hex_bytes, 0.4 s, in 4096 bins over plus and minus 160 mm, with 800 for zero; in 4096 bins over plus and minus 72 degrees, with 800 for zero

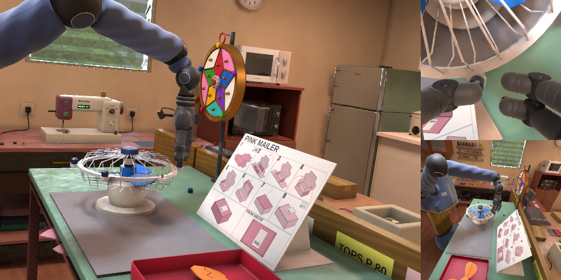R -65 314 1450, 0 100 -1, 3 1 100, 18, tips 0 -21 158, 15 20 160, -15 20 160. Base. Camera 1333, 2 16 99, 99 -10 0

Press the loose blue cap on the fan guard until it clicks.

7C671D733800800800DC68008077DF800800800800800800800800800
